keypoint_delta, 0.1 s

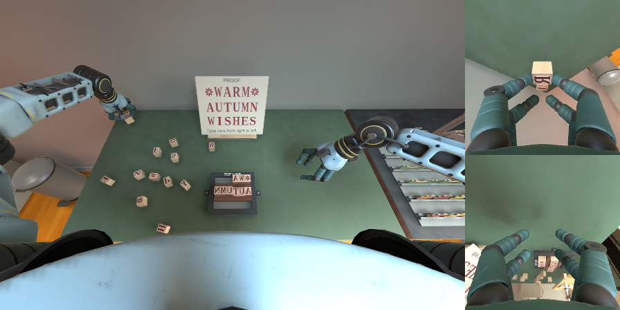R 255 494 223, -39 92 -3, 7 0 -100, 38, tips 19 -27 131, 19 27 131, -19 28 131, -19 -28 131. L -476 499 496, -25 92 31, -78 0 -62, 25, tips 19 20 131, 19 -21 131, -19 -13 128, -19 13 129. Base. Head 0 60. Camera 586, 0 87 50, 100 0 0

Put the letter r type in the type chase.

R500500500500500504501500495t500500500i500500500m500499500r500501500 L551483473507501500480501487t500493498i500509497m500500500r500500500 B500500500 E501500
